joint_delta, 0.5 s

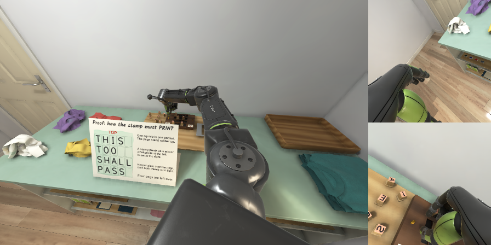R joints 83 64 -104 55 60 -60 80, 516 -656 88, 0 0 -100, 29 -96 0, 11, tips 15 28 124, 16 65 126, 7 44 74, -9 40 66, -22 39 59. L joints 90 52 -56 101 69 -97 41, 525 267 374, 0 0 -100, -100 0 0, 96, tips 15 12 123, 21 -106 124, 4 -106 125, -13 -107 122, -28 -104 102. Torso joints 458. Base. Head -60 40. Camera 65 -76 617, 38 -66 -65, -87 -50 0

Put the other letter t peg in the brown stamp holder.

R508449506645447347704499t500500500i500499500m500500500r500500500l500500500 L500500500501500500501500 B500500500 E501500
